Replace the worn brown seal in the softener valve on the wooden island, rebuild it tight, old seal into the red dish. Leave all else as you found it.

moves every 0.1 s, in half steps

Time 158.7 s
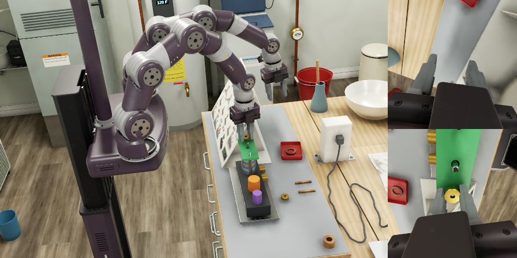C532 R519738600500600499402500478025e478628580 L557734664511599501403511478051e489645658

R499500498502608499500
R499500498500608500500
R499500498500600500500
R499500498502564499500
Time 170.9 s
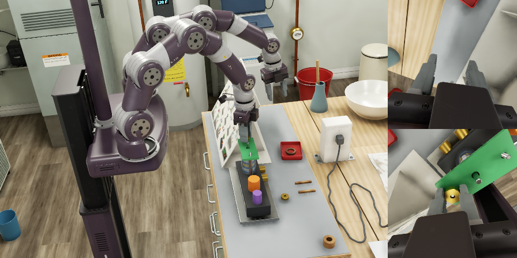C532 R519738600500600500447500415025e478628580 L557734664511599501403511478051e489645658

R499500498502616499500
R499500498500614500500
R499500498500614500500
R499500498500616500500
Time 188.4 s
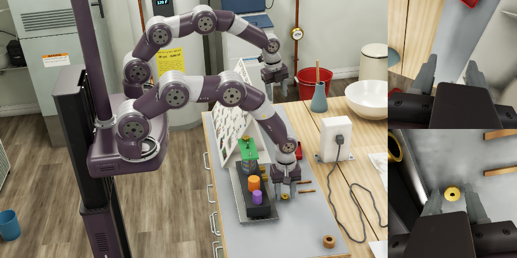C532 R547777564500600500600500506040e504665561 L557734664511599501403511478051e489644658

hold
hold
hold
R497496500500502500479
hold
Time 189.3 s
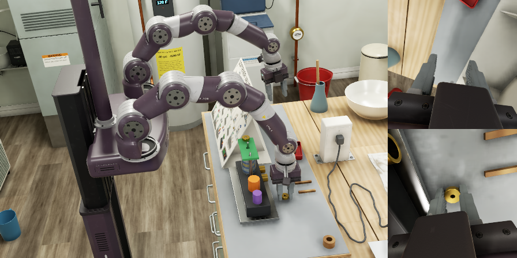C532 R548777564500600500600500505025e504665561 L557734664511599501403511478051e489644658

R497444500
R496412501
R497386500
R497376500501500502500
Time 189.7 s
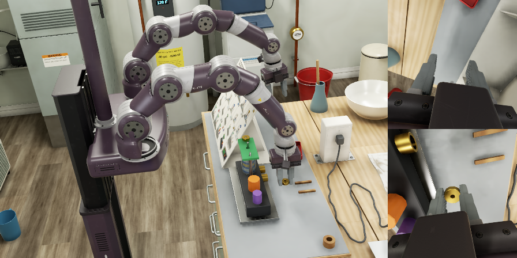C532 R547761564501600499600499505025e500652561 L557734664511599501403511478051e489644658

R494374502
R488374504
R477390510500484503500
R462422517500458503500
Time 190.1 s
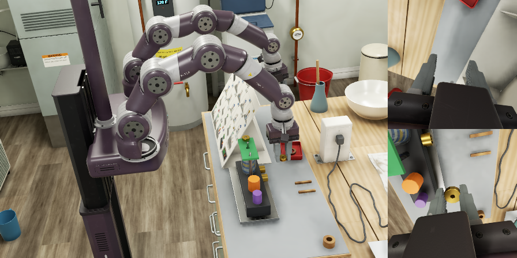C532 R544735565501600500599499513025e491635561 L557734664511599501403511478051e489645658

R452450523498432501500
R446474525498414501500
R441490526498406501500
R437502529501402502500
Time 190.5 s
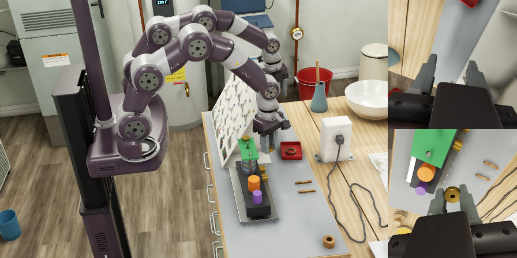C532 R533730570501600499573500568025e482627563 L557734664511599501403511478051e489645658

R433506532501404502500
R435506530500410500500
R444504523500426500500
R461504515500448500500
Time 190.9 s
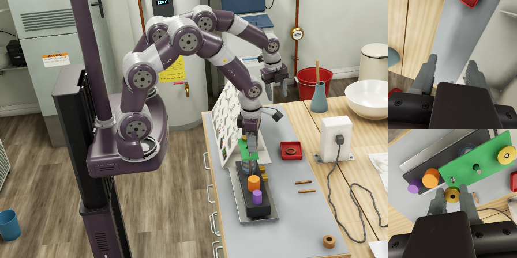C532 R522732576501600500526500597025e476623566 L557734664511599501403511478051e489645658

R477502510500470500500
hold
hold
hold
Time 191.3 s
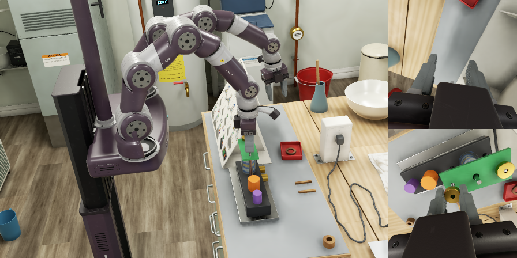C532 R520732577501600500513500599025e474622567 L557734664511599501403511478051e489645658

hold
R498506501500500500500
R498516501
R500520500
R500518500
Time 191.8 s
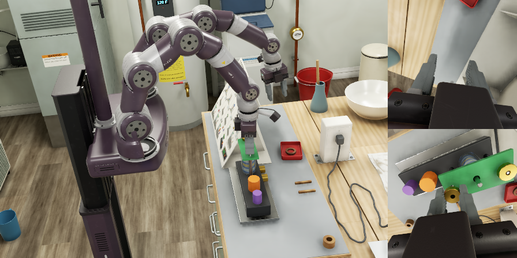C532 R520734577500600500513500599025e476624567 L557734664511599501403511478051e489645658

R497514500
R497512500
hold
hold
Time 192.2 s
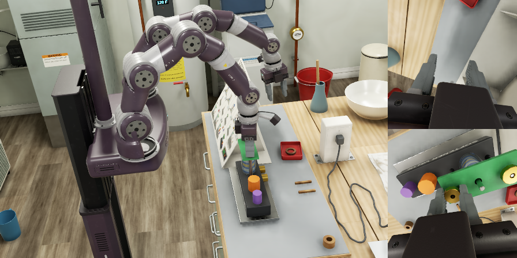C532 R520737577500600500513500599025e478625568 L557734664511599501403511478051e489645658

hold
R498502501500544500500
R498502501501586502500
R498502501503606500500
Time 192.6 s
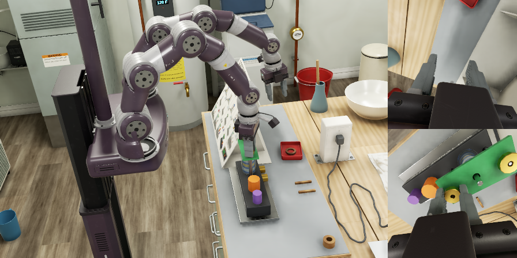C532 R520737577500600500542500591025e478625568 L557734664511599501403511478051e489645658

R498502501500608500500
R498502501500608500500
R498502501503608500500
R498502501503608500500
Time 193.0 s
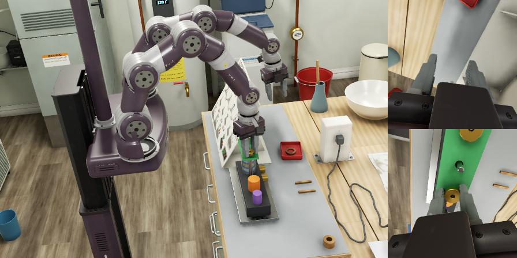C532 R520737577500600500593500536025e478625568 L557734664511599501403511478051e489645658

R498502501503608500500
R498502501500608500500
R498502501500610500500
R498502501503610500500
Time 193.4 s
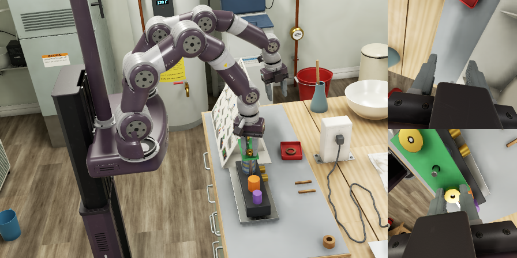C532 R520737577500600499591500460025e478625568 L557734664511599501403511478051e489645658

R498502501503608500500
R498502501503608500500
R498502501503608500500
R498502501503608500500
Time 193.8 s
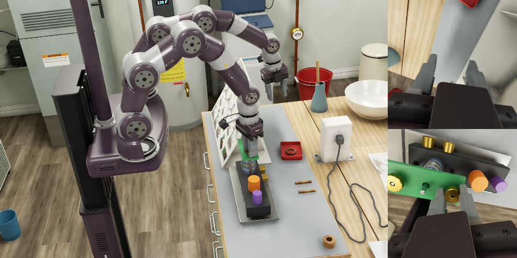C532 R520738577500600500545500411025e478625568 L557734664511599501403511478051e489645658

R498502501503608500500
R498502501503608500500
R498502501503608500500
R498502501503608500500
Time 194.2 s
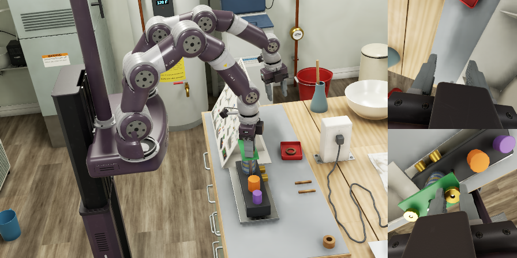C532 R520738577500600499460499408025e478625568 L557734664511599501403511478051e489645658

R498502501503608500500
R498502501503608500500
R498502501502608499500
R498502501502608499500
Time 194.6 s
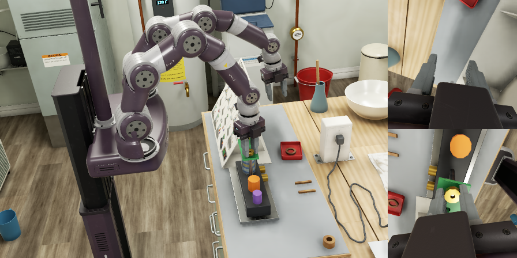C532 R520738577500600500411500454025e478625568 L557734664511599501403511478051e489645658

R498502501502608499500
R498502501502608499500
R498502501502608499500
R498502501502610499500
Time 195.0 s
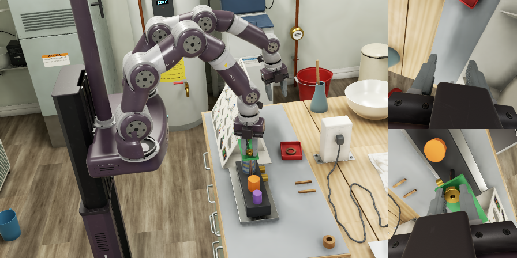C532 R520738577500600499408500539025e478625568 L557734664511599501403511478051e489645658

R498502501502602499500
R498502501502564499500
R498502501502526499500
hold
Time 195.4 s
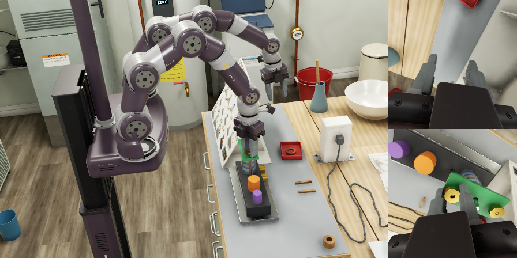C532 R520738577500600500436500577025e478625568 L557734664511599501403511478051e489645658

hold
R498502501502496499510
R497500500502484499509
R497500500500448500500
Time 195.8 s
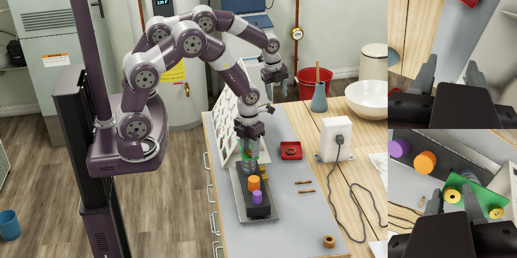C532 R520738578500600500433500574034e478626568 L557734664511599501403511478051e489645658

R499498498500410500500
R497498500500390500500
R497498500499386498500
R497498500499386498500
